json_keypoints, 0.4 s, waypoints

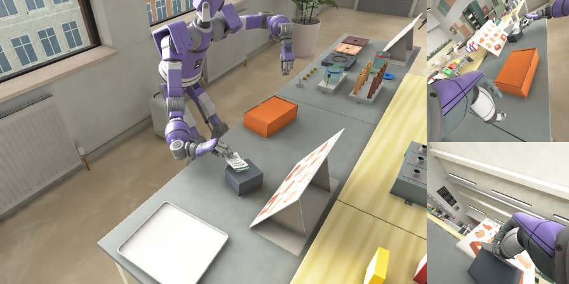R 626 -376 93, 76 45 -47, 41 24 88, 0, tips 15 42 123, 23 53 125, 6 53 124, -10 41 59. L 450 271 191, 0 0 -100, -76 64 0, 28, tips 15 -25 124, 23 -68 125, 7 -68 125, -10 -40 66. Base. Camera 1268 -1080 925, -57 54 -62, 71 70 -3
{"right": {"points": [534.4, -429.7, 149.8, 621.7, -378.5, 84.6, 629.8, -373.8, 102.2], "thumb": [15.1, 41.7, 123.2], "index": [22.9, 52.9, 124.8], "middle": [5.7, 52.6, 124.3], "ring": [-9.9, 41.1, 58.6]}, "left": {"points": [450.3, 270.3, 311.2, 431.9, 286.1, 191.3, 468.3, 255.4, 191.1], "thumb": [15.2, -25.5, 124.2], "index": [23.3, -68.3, 125.0], "middle": [6.5, -68.0, 124.9], "ring": [-10.0, -40.2, 65.7]}, "base": [0.0, 0.0, 0.000]}

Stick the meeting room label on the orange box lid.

{"right": {"points": [517.4, -425.5, 173.3, 604.8, -374.1, 108.3, 612.9, -369.4, 126.0], "thumb": [16.0, 52.2, 119.2], "index": [21.8, 47.7, 122.6], "middle": [5.4, 47.8, 121.9], "ring": [-9.9, 41.9, 57.1]}, "left": {"points": [450.4, 270.3, 311.2, 432.0, 286.1, 191.3, 468.4, 255.4, 191.1], "thumb": [15.2, -24.8, 124.3], "index": [23.4, -68.4, 124.8], "ring": [-10.0, -40.4, 65.0]}, "base": [0.0, 0.1, 0.000]}
